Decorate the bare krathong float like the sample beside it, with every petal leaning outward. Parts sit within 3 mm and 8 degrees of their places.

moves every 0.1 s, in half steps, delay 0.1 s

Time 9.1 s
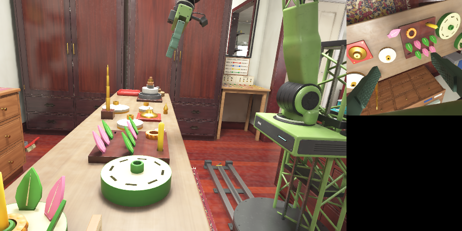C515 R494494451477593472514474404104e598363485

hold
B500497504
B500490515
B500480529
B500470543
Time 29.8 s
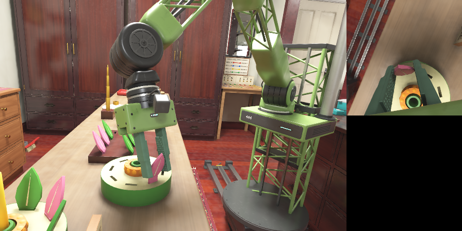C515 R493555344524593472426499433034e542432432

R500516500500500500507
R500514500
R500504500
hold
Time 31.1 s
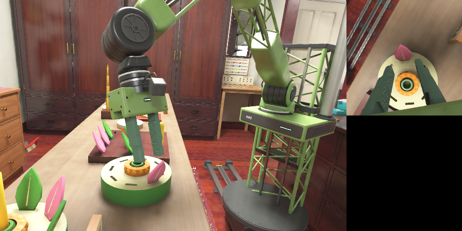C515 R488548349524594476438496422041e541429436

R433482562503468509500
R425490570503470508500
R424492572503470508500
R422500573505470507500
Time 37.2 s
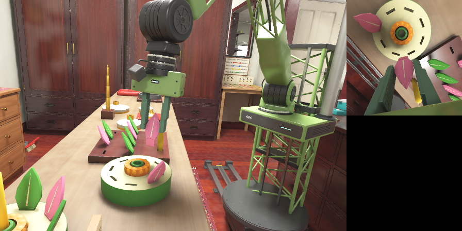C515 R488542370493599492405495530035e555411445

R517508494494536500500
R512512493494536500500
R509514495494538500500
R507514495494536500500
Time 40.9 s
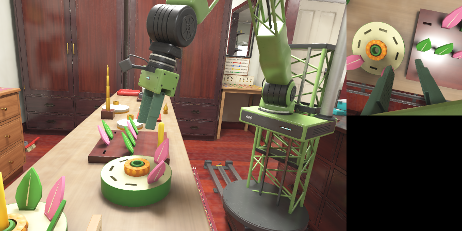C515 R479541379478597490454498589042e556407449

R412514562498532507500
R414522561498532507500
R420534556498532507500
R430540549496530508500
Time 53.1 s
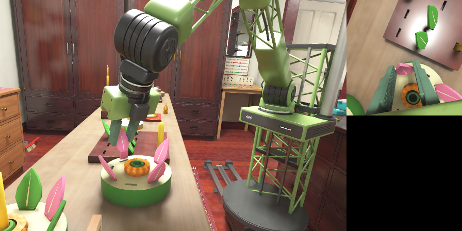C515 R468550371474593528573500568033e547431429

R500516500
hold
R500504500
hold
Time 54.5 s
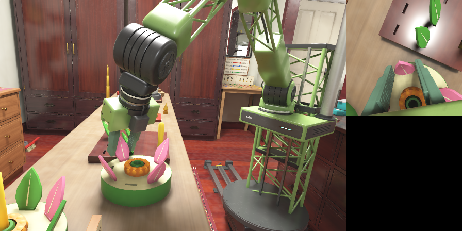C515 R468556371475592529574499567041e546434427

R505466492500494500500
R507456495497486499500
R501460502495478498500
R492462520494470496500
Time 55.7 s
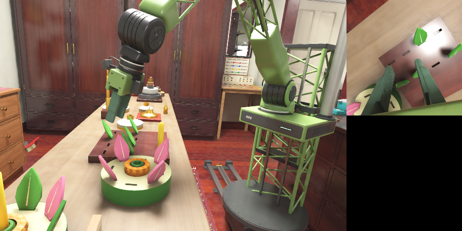C515 R457544399470595507524500597041e544413452

R469526562501466502500
R475532543501468502500
R478538527501474502500
R483544512501482502500
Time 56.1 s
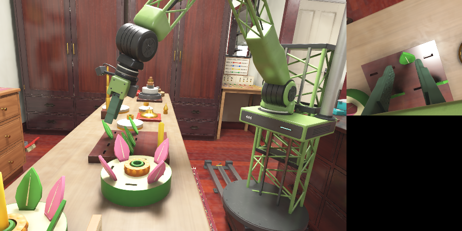C515 R451550411469595500499500600041e539411461

R485544501501490502500
R489532500
R494516500
R498506501
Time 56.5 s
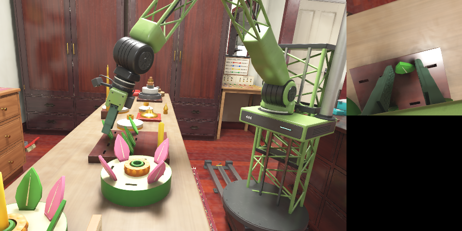C515 R448558411468595498493500600041e534416461

hold
hold
R500500500500500500494
hold
hold
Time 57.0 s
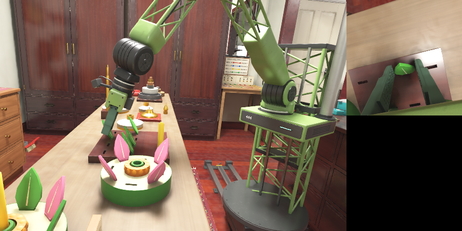C515 R448559411468595498493500600038e533416461

hold
R500500500500500500497
hold
hold
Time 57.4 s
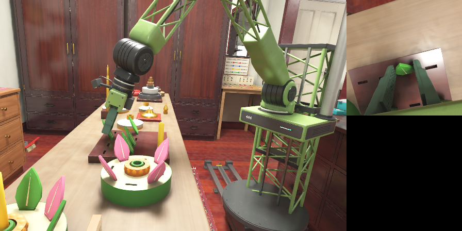C515 R448559411468595498493500600034e533416461

hold
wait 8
R498476501
R497452497
R501444485498504501500
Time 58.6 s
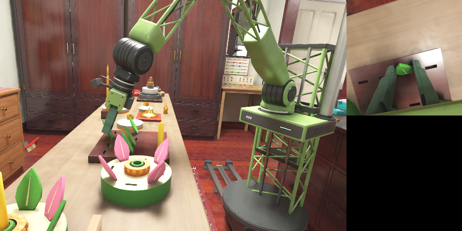C515 R447557411468595498493500600033e534415461

R507454466499506503500
R514454444499506504500
R520452425499504504500
R522456413498502505500
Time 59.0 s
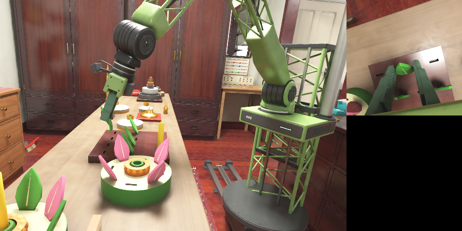C515 R449546404466594498496500600033e539411460

R524462406498502505500
R527470403498502505500
R526480401497500503500
R527492403497500503500
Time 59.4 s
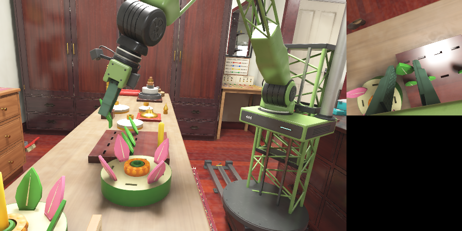C515 R454537384463593498498502600033e546412451

R525504406499504503500
R524526415501506502500
R520546431503506501500
R512554457504506499500
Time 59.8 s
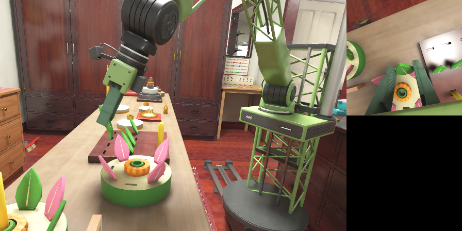C515 R460538364461592498501502600033e550419439

R508552480504506499500
R504536492
R503520497
R500506500
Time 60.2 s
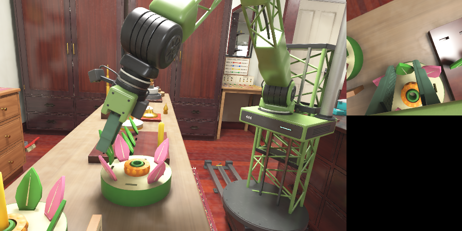C515 R462549358462592502504500600033e549427431

hold
hold
hold
hold
R501506502502502499500
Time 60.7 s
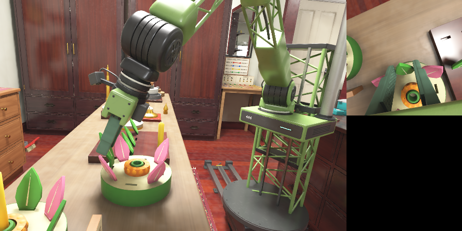C515 R462550358462592502504500600033e548428431

R499510503503502501500
R498516501
R500516500
hold
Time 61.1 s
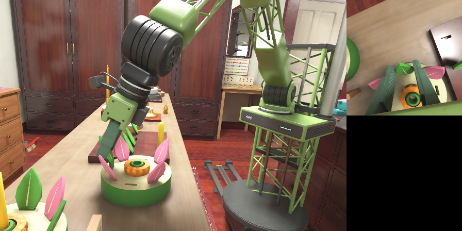C515 R462552358461592503505499600033e548429430

hold
R500498500
hold
R500502500
R500510500
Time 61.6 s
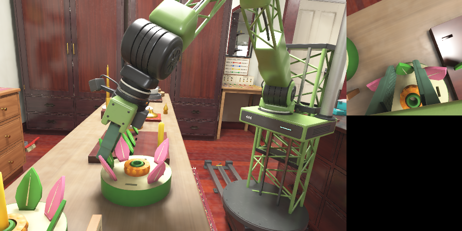C515 R462553358461592503505499600033e548430430

R500518500500500500508
hold
R500502500
hold
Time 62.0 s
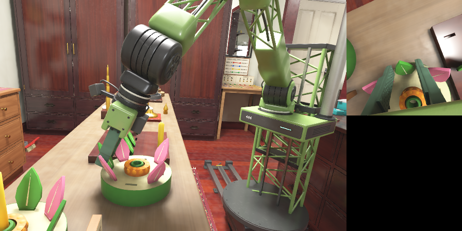C515 R462556358461592503505499600041e547431429

hold
hold
R509478501
R518456508499498496500
R524440530497494492500
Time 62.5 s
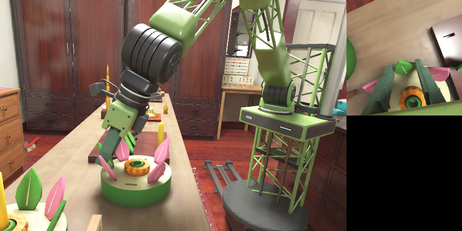C515 R463554358461592503505499600041e548430429

R522444556498490488500
R523464581500490483500
R520492597501492478500
R513530593500492477500
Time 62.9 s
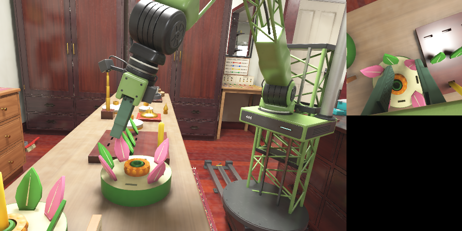C515 R468543369469595500499500600041e551417440

R509554578501492478500
R501568549503494484500
R498566524501496491500
R496546508501498496500
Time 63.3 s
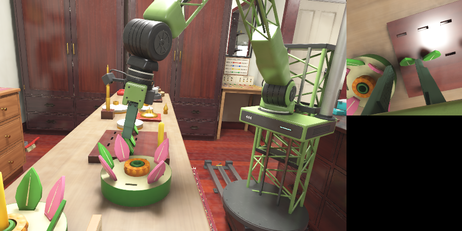C515 R469552386483598499493500600041e544416448

R496524501
R498510501
hold
R500500500
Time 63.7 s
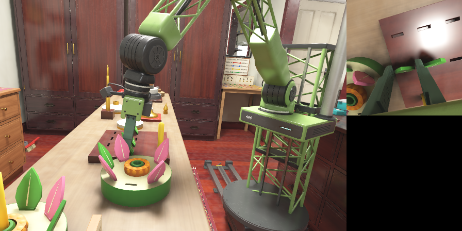C515 R469559387485599499492500600041e541420446

hold
R500500500500500500493
hold
hold
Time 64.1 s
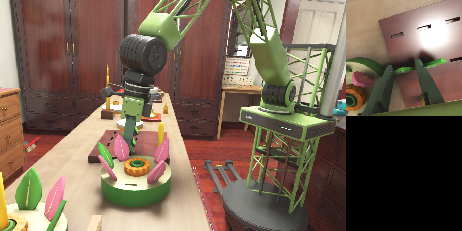C515 R469559387485599499492500600038e541420446

hold
hold
hold
R500476500
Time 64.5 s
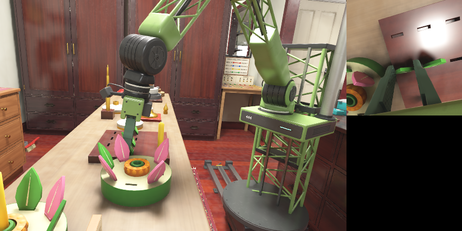C515 R469559387485599499492500600035e541420446

R497454499
R497458499500490500500
R499480498503478497500
R503488497505470496500
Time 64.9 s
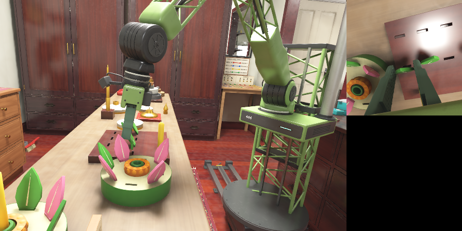C515 R468552387485599499487499599035e543416449

R505486496504466499500
R506486494504464499500
R508486493505462496500
R509488490505462496500
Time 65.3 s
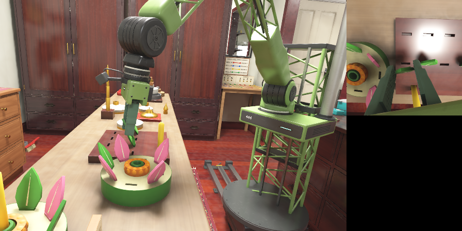C515 R470549386487599499462496592035e544415449

R509486490503464497500
R510486488503464497500
R512488487503462497500
R514490486503462497500
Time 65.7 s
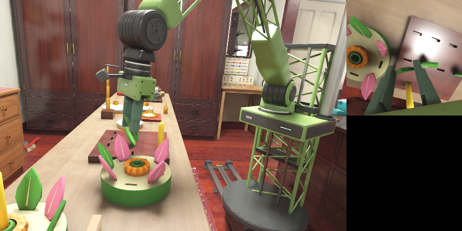C515 R472546383490600498437495578035e545415449

R514490486503464497500
R515490484501464497500
R517490481501462497500
R517490481501462497500
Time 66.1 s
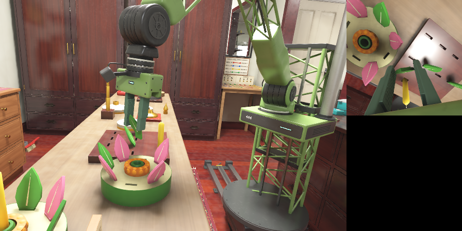C515 R475544380493600497418496557035e546414448

R517492481501464497500
R517492483501464497500
R517492483501462497500
R517494483501462497500
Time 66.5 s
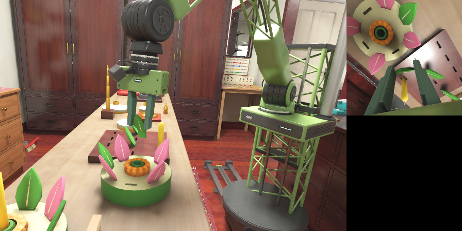C515 R479542376496600497405497531035e548414446

R517494481501464497500
R518494481501464496500
R518496481501462496500
R518496481499462498500
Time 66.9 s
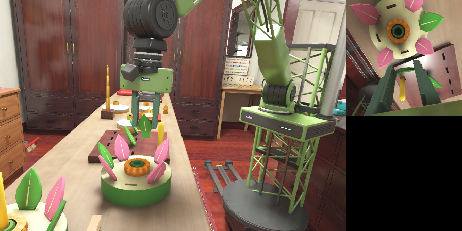C515 R483541372499600497400499503035e550414445

R518498481499462498500
R519498482499464496500
R517500481501464496500
R517498481499462496500
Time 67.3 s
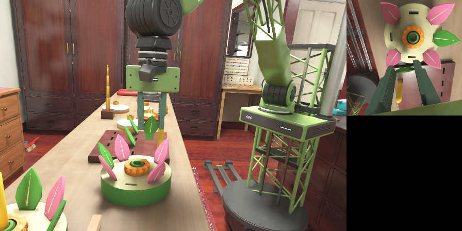C515 R487540368502600497403501475035e551415443

R518500481499462496500
R517502483499464496500
R517502483499464496500
R516502486497462497500
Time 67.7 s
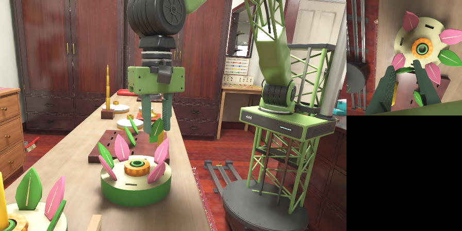C515 R491541364506600497414503448035e552416440

R516502486497462497500
R516504486498464494500
R514504484498464494500
R512506487496464495500
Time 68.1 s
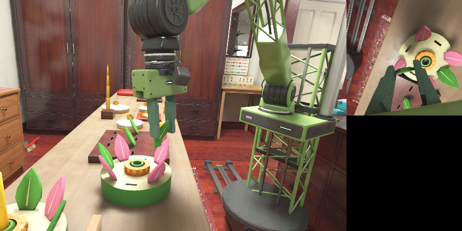C515 R494541361510599497433505426035e552418438

R513508489496464495500
R513508489496462495500
R511508490494462496500
R510510492494464496500
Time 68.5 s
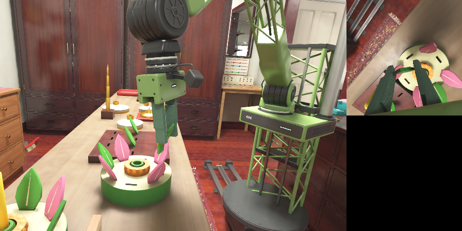C515 R497543358514599498456504410035e552420436

R508512493496464495500
R508512493495464493500
R505514496494466494500
R504520499494472496500
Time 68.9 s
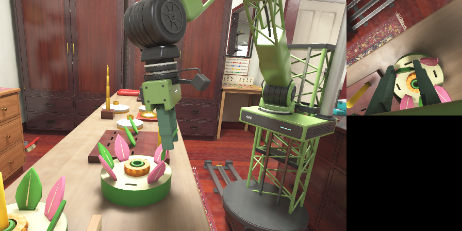C515 R499545357519598499483502402035e551423434

R502524499497480497500
R502522499499490498500
R500514500499496498500
R500506500
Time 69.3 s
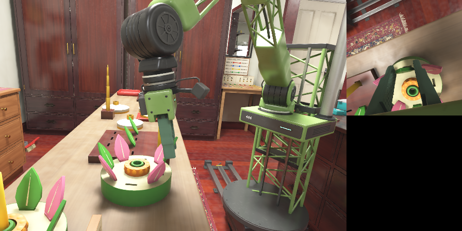C515 R499550357521598499495500400035e549426432

hold
hold
R500506500501500502500
R499510498501500504500
R499514498
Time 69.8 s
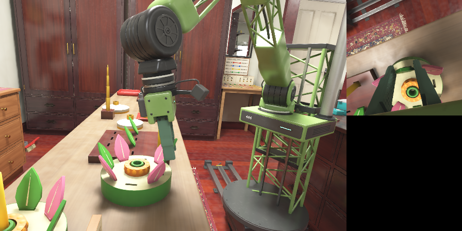C515 R499551357521598499496500400035e549427432

R500516500
hold
hold
hold
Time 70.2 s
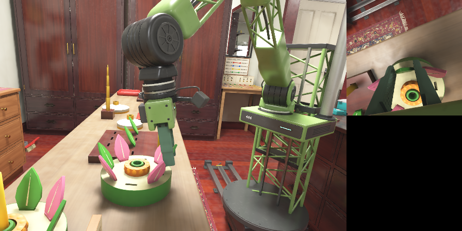C515 R499554356520598500496500400035e548428431

R500512500
R500520500500500500507
R500514500
hold
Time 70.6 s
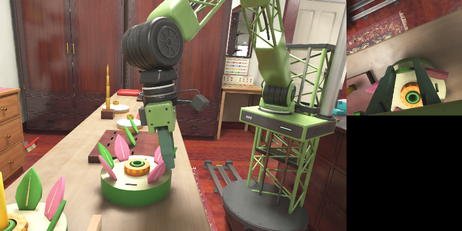C515 R499556356520598500496500400038e548429430

hold
hold
hold
hold
R494480502
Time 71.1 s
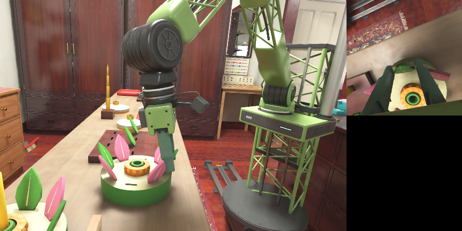C515 R499556357520598499496500400042e548429430

R488458507498498501500
R475444524497494503500
R462444541497492503500
R450454563496494501500
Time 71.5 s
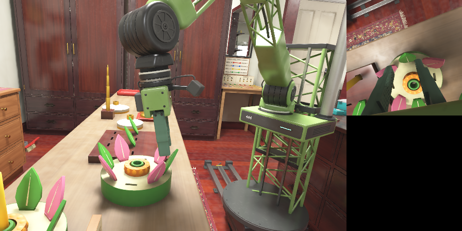C515 R495547360519598499499499400042e548425434

R443472578498496501500
R440488586
R440498588502498499500
R440510588501498497500
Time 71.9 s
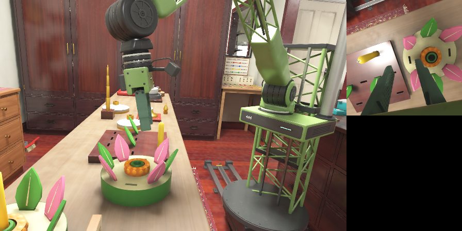C515 R483541377518598498501497400042e543419445

R443518584503498497500
R452532579503496497500
R461546569502494495500
R477552549502494495500
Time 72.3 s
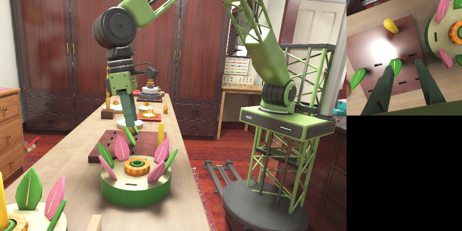C515 R471547395521598500504499400042e534420454

R491550529503494497500
R502534510
R501520504
R503508501
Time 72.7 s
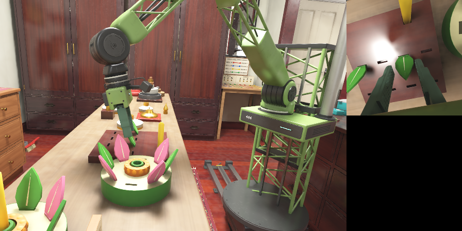C515 R469556400523597502507500400042e529425455

hold
hold
hold
R501508497
R503518497
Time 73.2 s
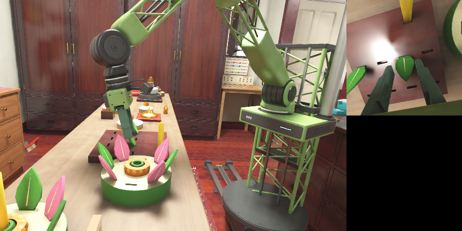C515 R469557400523597502507500400042e528425455

R504518499
R502508499500498500500
R500502500
hold
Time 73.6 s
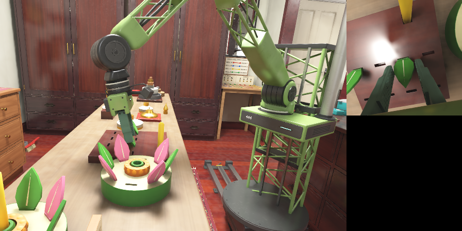C515 R470559400523597502508500400042e528427454

R500500500500500500493
hold
R500500500
hold
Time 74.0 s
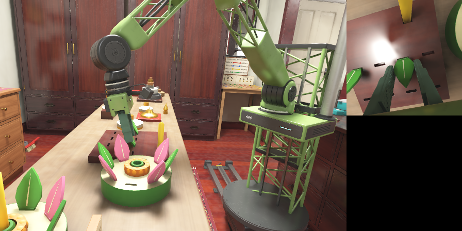C515 R470560400523597502508500400036e528427454

hold
hold
R498476501
R498454501500502500500
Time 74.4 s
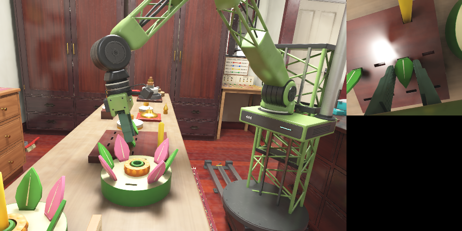C515 R470559400523597502508500400035e528427454

R499460498501510502500
R499484496503520503500
R500494494503528503500
R503490490504534505500
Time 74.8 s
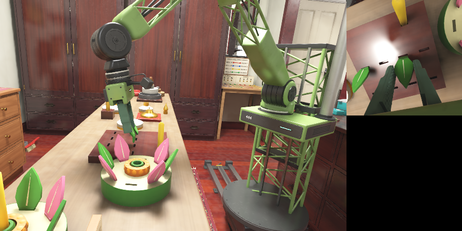C515 R469553399522598501497502400035e530423455

R506490487502536506500
R507490483502536506500
R508488480502536506500
R509490478502536506500
